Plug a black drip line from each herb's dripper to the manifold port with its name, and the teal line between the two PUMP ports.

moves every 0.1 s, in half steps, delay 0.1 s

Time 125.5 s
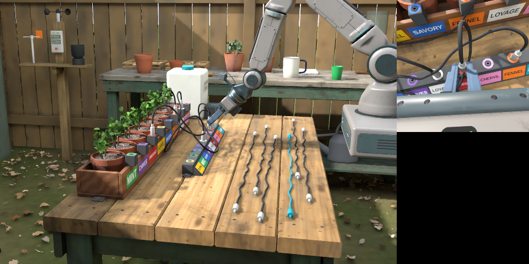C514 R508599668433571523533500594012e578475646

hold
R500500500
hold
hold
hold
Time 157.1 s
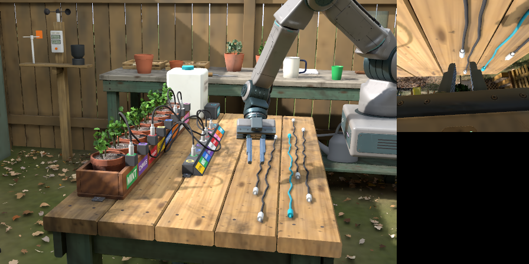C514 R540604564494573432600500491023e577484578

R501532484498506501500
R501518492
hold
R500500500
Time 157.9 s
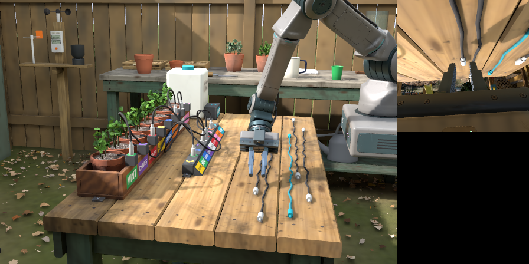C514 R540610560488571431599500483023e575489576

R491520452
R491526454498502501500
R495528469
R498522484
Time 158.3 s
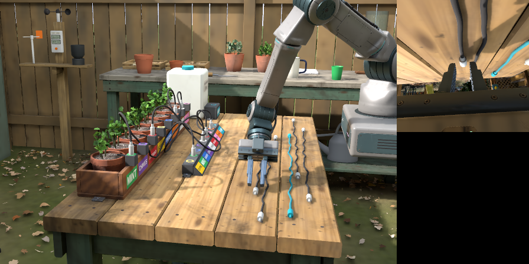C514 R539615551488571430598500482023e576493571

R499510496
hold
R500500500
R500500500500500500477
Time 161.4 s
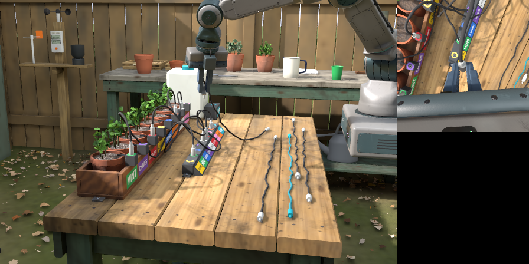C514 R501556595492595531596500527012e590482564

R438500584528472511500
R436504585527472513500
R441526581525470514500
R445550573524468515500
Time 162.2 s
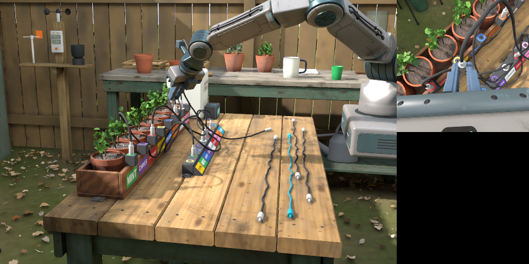C514 R477570626458575552578499563012e578495567

R459566518504490505500
R470544510
R485520504
hold
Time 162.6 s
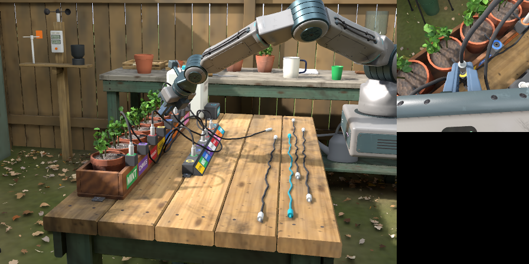C514 R468584631451571551572500570012e570505571

hold
hold
R500500500
hold
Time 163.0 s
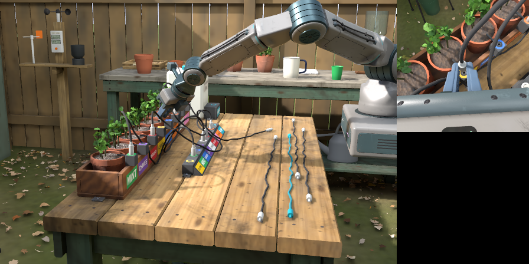C514 R468584631451571551572500570012e570505571

hold
R502508499501500502500
R503516500502500503500
R502520499
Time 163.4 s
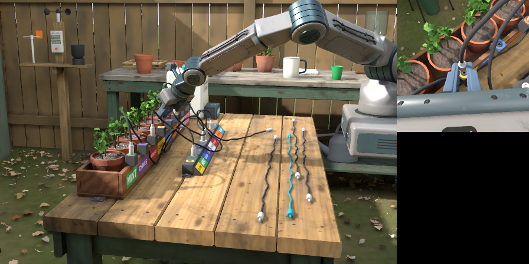C514 R468585631451571551572500570012e570506571

R500516500501500502500
R502518499500500500500
R502524499499500498500
R502530499498500497500
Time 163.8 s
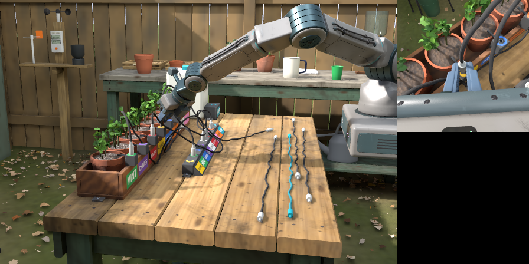C514 R468588631450569552572500569012e569509569

R502538499496500495500
R503542498495500494500
R503546498
R503542498494500492500
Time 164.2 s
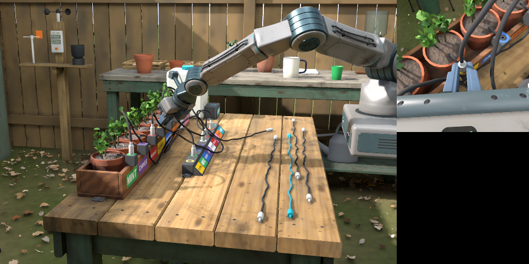C514 R468591631449569552572501570012e569511569

R503540498
R502528499497500492500
R502516499499500496500
R500506500500500497500
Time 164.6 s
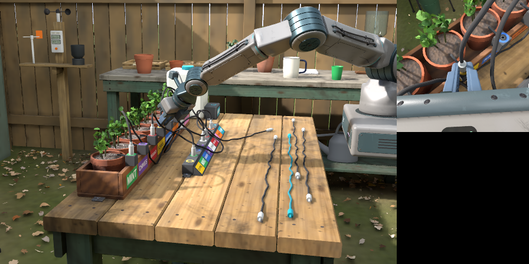C514 R468591631449569552572501570012e569510569

R500498500
R500496500
R500496500500500500500
hold
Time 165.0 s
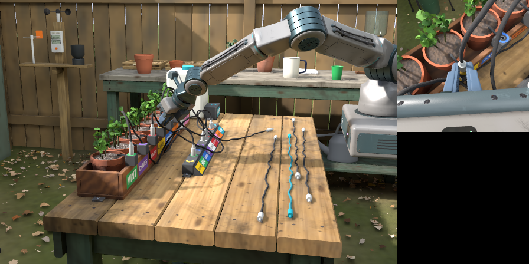C514 R468591631450569552572500570012e569510569

hold
R502498499500500500511
hold
hold
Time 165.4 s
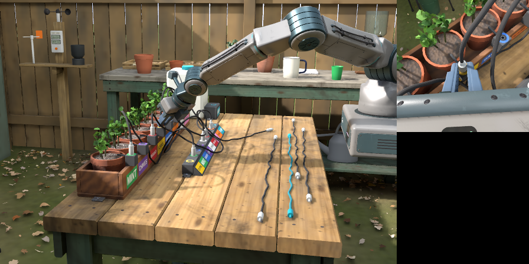C514 R468590631450569552572500570023e569510569

hold
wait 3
R510488490
R521470482
R538442477
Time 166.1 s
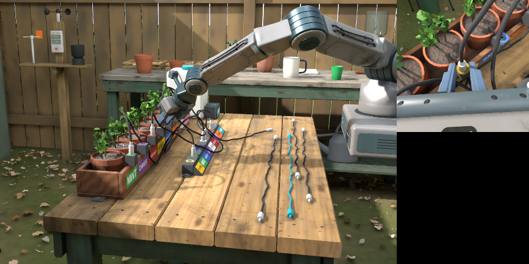C514 R469590631450569552572500570023e570509569

R549428486499498498500
R559432516492492493500
R566450548488484487500
R566474566484478482500
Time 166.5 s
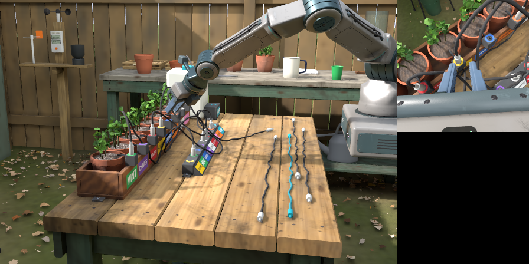C514 R480576629450572547569500573023e579487573

R562492561483474478500
R561500555482472476500
R559500556482472476500
R560498558484472475500
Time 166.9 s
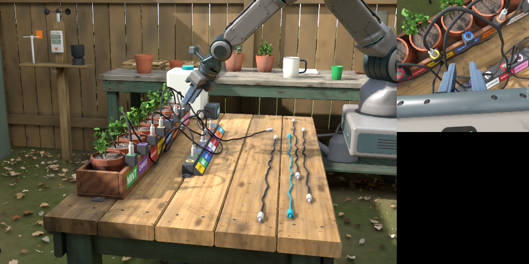C514 R491574640453583532556500583023e581471595

R559498556485472474500
R558500554487472472500e522478596
R559500556487472472500
R559500556490472473500
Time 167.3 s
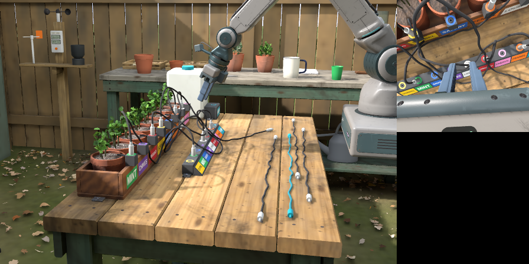C514 R505573653466593513536500593023e587462624

R560500558491472472500
R561500555493472470500
R559500556494472472500
R559500556496472471500
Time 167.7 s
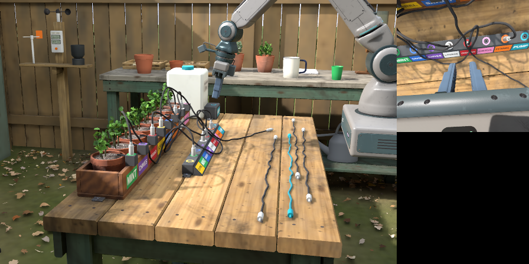C514 R517573665484599502516500599023e589462635

R560500558497472470500
R559500556500472470500
R557500557500472470500
R557498557503472470500
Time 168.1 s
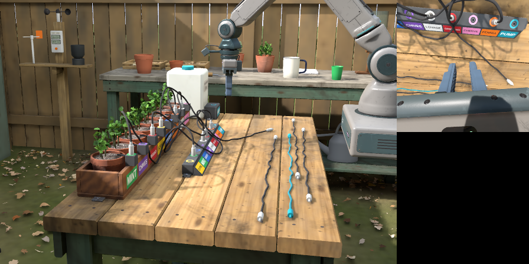C514 R527573675502600500498500600023e588464639

R559500559503474470500
R559504556506472471500
R556512555507472472500
R551528549509472471500
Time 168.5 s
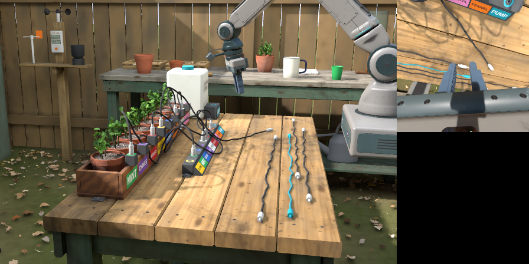C514 R541573689524597506476500597023e585468644

R543544545510472473500
R539554539510472473500
R537558537513472473500
R536560535515472474500
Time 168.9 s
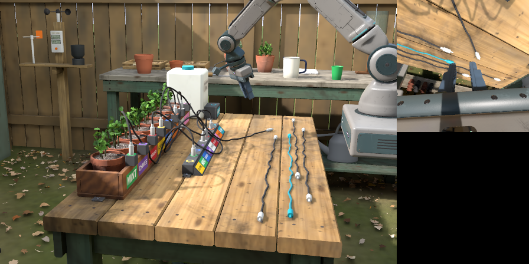C514 R549581697539591516459501591023e580473645

R533560535517472475500
R533560535515472476500
R535562537516472478500
R536568538516476481500
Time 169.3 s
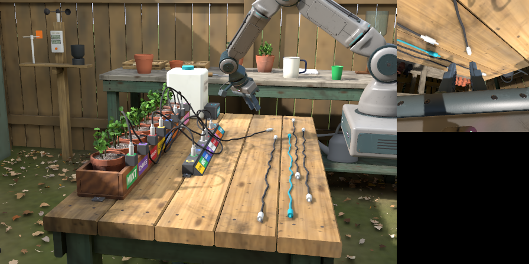C514 R557595705550579537440501580023e569485643

R536572535514480485500
R530562527507488492500
R519544518
R509522508
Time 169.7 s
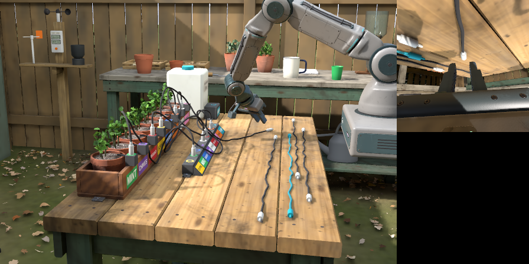C514 R563608711551571548431501573023e563495642

hold
R500500500
hold
R501502502
R513506510502500499500
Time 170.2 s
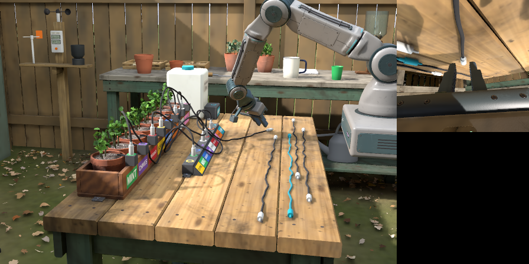C514 R564611713551571548431500572023e563497643

R525512524e495512504
R535520534
R535526534500502500500
R528528524
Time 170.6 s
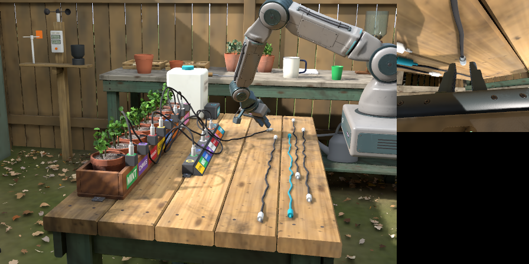C514 R569614718552571549431500573023e562501646

R516526515
R506516505
R501506502
R500502500500500500477
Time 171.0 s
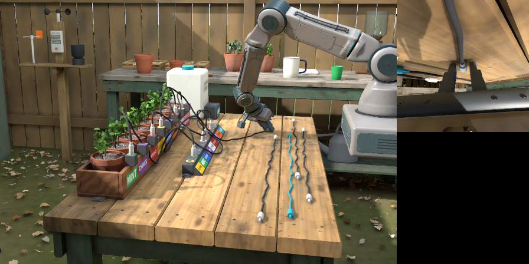C514 R572618720552571548432500573023e561503648

hold
hold
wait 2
R502502499500500500500
hold
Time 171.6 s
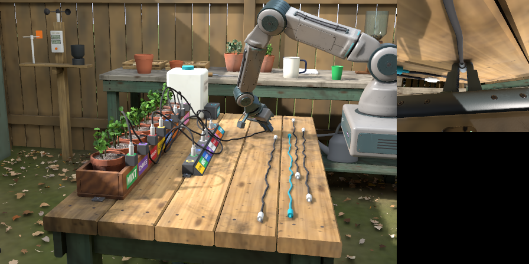C514 R572618720552570548432500573012e561504648

hold
R498482497
R496458491
R486430478500504503500
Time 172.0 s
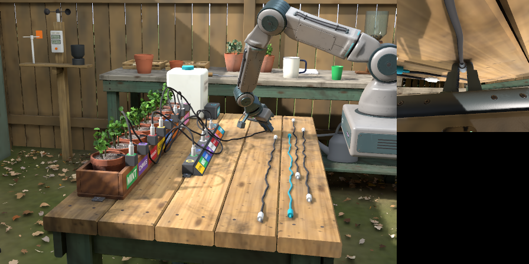C514 R572616720552570548432500573012e562500647

R478414464496508505500
R468404454493512508500
R467402449490518510500
R464402445490522513500
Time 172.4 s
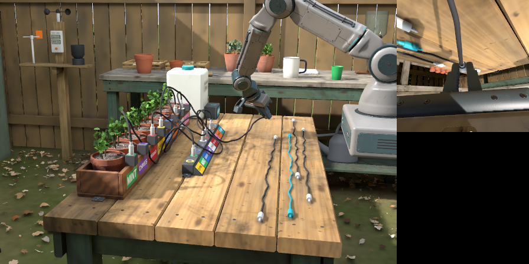C514 R568600714552573545435499576012e568488644

R463406443489522516500
R453424430489522518500
R448446417487522520500
R438472404488520521500
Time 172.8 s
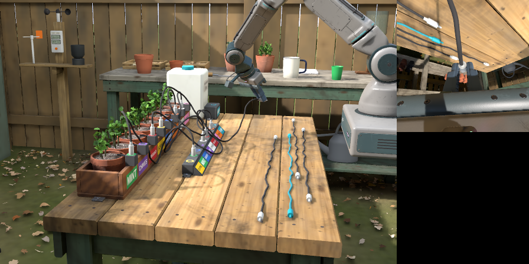C514 R559580699548583529449499586012e580471639

R435488399488520524500
R434496394486520525500
R436496393487520527500
R436496393489518528500
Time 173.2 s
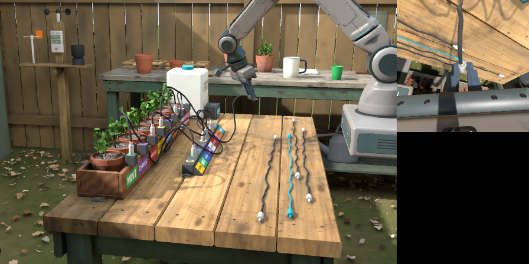C514 R547577681538591517460499592012e582468636

R436494393488518531500
R436494393489518533500
R439496394491516534500
R437496392492516536500
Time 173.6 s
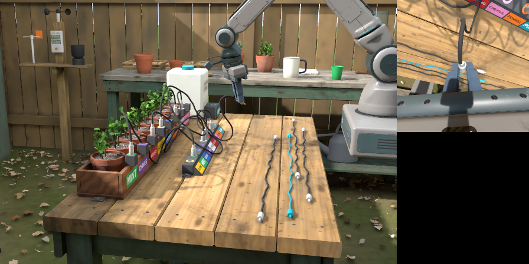C514 R533576656517598505475499597012e587462628

R440496392491516539500
R441494394491514539500
R444494397494512539500
R445494399494512539500
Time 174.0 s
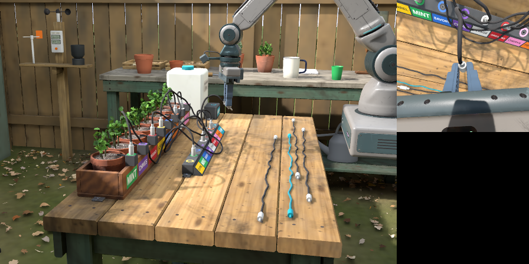C514 R522576636494600500484500599012e590459624

R447496402494512539500
R450498405497510540500
R451506407498508541500
R456526413498508541500
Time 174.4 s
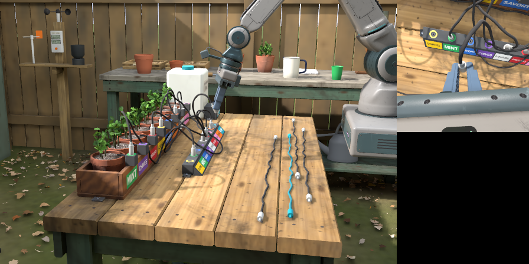C514 R511575616467594498493500600012e593458615

R461550424498508541500
R467570435500508540500
R468580444500506537500e437564445
R463584460500504530500e429576461
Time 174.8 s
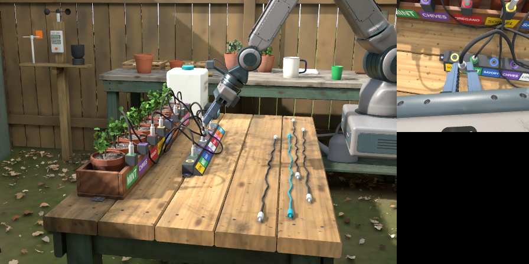C514 R503584600442581500499500600012e587464603

R456582478500504520500e431580477
R458566494500502510500e446566488
R468544501501500504500e464544499
R484520505e482522503
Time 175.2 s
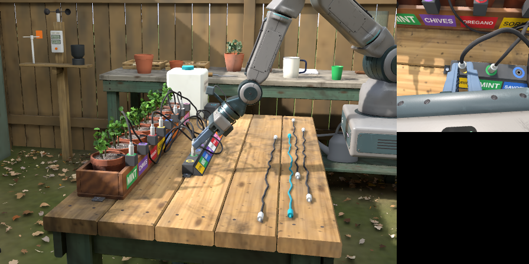C514 R495600593430571501502500600012e574478596

hold
hold
hold
hold
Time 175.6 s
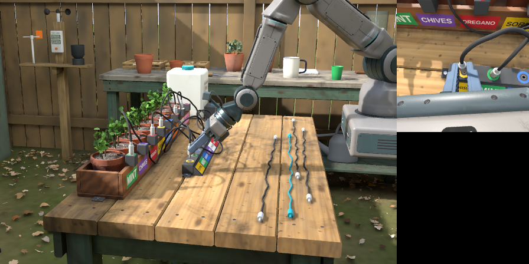C514 R493602594429571501501500600012e571481597

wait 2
R500504500
R501510502498500501500
R501516502
R501516502
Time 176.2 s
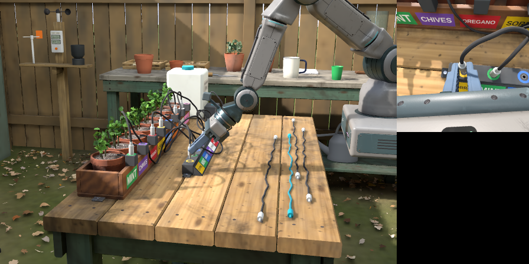C514 R493603594429571501501500600012e571482597

R500518500
R502522499499500498500
R502526499499500496500
R503534500
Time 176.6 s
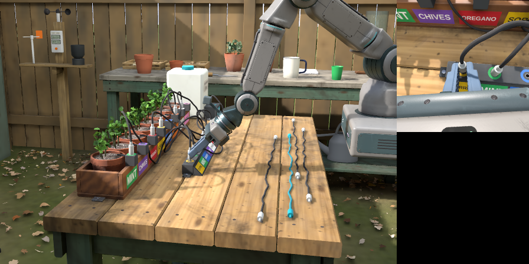C514 R493606594428570501502501600012e569485598

R504538499
R504544499501500492500
R504544499
R504534499
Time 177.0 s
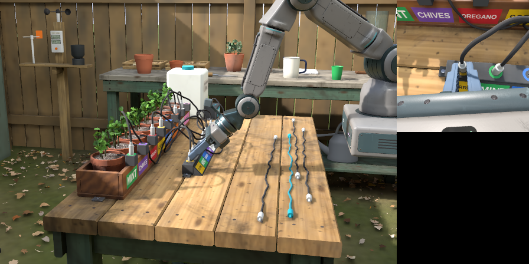C514 R493608594428569501502500600013e568487597

R504524499
R503514500500498493500
R503504500499498496500
R502496499500500497500
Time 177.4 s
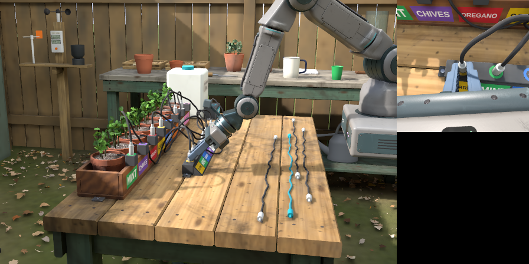C514 R493608594428570501502501600012e568486598

R502496499502500499500
hold
hold
R502496499500500500511
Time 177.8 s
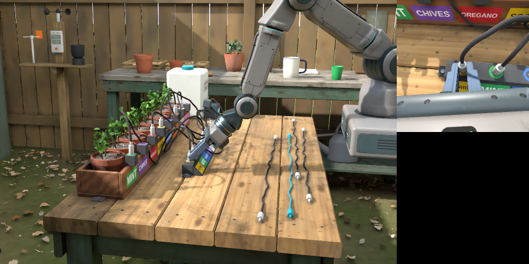C514 R493608594429570501502500600012e568486597

R502498499
hold
hold
R501502502
hold
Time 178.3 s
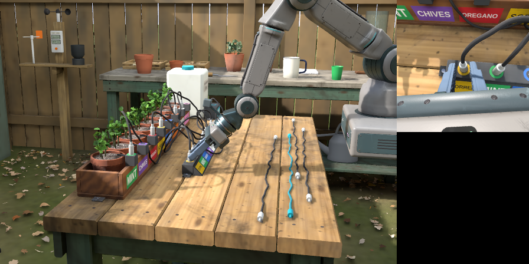C514 R493608594429570501502500600023e568486597

hold
hold
R514486499
R530468497
R546444491502500499500
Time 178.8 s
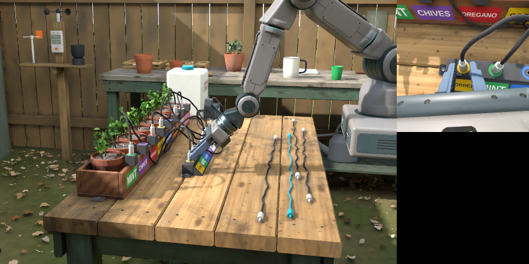C514 R495606594429570501502500600023e569485597

R551428482502502496500
R544426472501506484500
R533432468499512471500
R522444466497516465500
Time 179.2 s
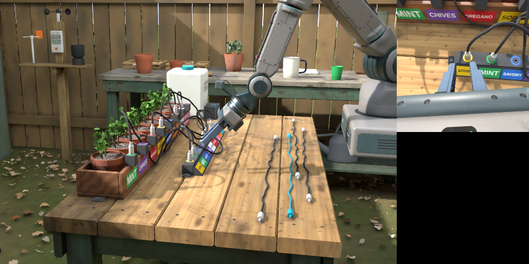C514 R504592590434575503504499600023e581472594

R517450465495516464500
R515456464495518464500
R519460461494520465500
R525470459494520465500
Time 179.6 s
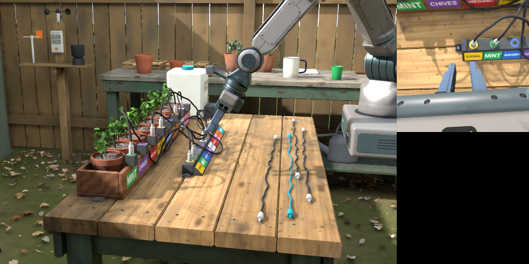C514 R509582582459591507518500598023e598470571

R526480458492522466500
R527490455492522466500
R529496451491522467500
R529500451489524468500
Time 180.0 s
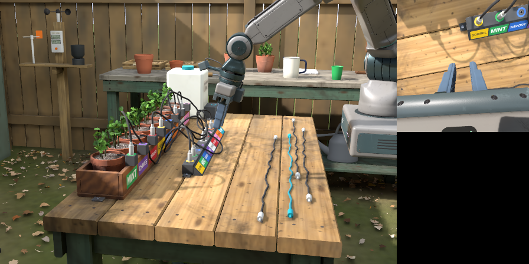C514 R514579574480598507531500595023e599474565

R527500453487526470500
R526500451487526472500
R527500450485526474500
R529500449484528475500
